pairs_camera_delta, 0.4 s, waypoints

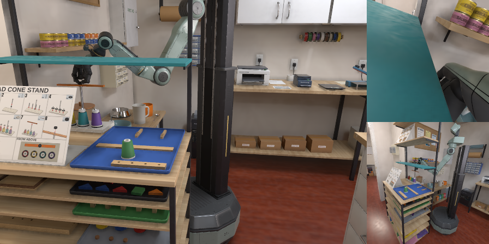R -527 -195 1416, -16 98 9, -82 -18 54, 11, tips 22 35 128, 23 77 131, 8 53 79, -13 49 71. Base. Camera 1327, 0 -95 -31

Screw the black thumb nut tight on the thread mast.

position x=-1 y=+0 z=+1 rotation rx=+0.6 ry=-33.7 rz=-11.1 grip=+9 thumb thumb_x=+0 thumb_y=-7 thumb_z=+1 index index_x=-1 index_y=+5 index_z=+0 middle middle_x=+0 middle_y=+0 middle_z=+0 ring ring_x=+0 ring_y=+0 ring_z=+0 | base forward=+0 left=+0 turn_left=+0.0
